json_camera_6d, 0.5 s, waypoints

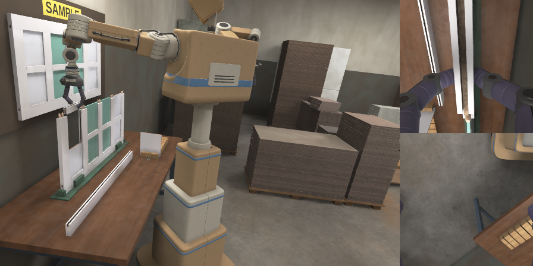R 317 -333 1692, -11 95 30, -78 10 -61, 126, tips 0 -74 146, 0 74 147. L -606 -135 1226, -7 94 32, -99 -9 5, 11, tips 0 12 145, 0 -15 146. Base. Camera 1453, 11 -95 -30
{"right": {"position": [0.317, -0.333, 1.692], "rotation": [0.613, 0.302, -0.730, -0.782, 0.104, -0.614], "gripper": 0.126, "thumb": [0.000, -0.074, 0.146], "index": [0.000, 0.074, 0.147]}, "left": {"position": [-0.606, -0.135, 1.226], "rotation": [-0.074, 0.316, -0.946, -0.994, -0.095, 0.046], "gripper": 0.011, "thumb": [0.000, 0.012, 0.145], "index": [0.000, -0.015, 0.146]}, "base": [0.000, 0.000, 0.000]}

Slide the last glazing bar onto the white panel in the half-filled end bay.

{"right": {"position": [0.317, -0.333, 1.692], "rotation": [0.613, 0.302, -0.730, -0.782, 0.103, -0.614], "gripper": 0.126, "thumb": [0.000, -0.074, 0.146], "index": [0.000, 0.074, 0.147]}, "left": {"position": [-0.609, -0.123, 1.229], "rotation": [-0.072, 0.299, -0.952, -0.995, -0.091, 0.047], "gripper": 0.000, "thumb": [0.000, -0.016, 0.127], "index": [0.000, 0.030, 0.113]}, "base": [0.000, 0.000, 0.000]}
